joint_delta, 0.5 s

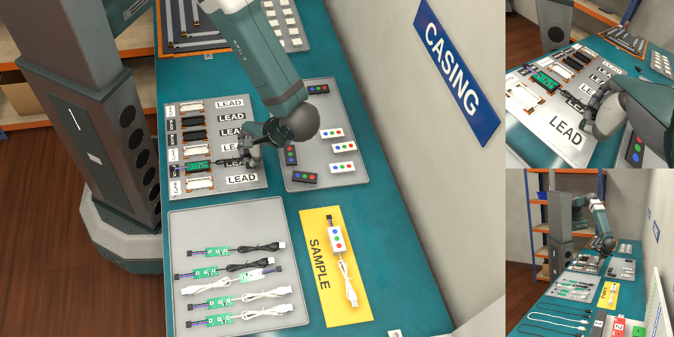R joints 104 70 67 78 -142, -86 -463 13, -34 15 -93, 68 72 -13, 4, tips 17 33 106, 18 59 108, 6 45 66. Torso joints 682. Base. Camera -596 -775 846, 49 28 -82, 48 -88 -1

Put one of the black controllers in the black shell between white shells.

R500502498500500496t500502499i500497498m500500499 B500500500
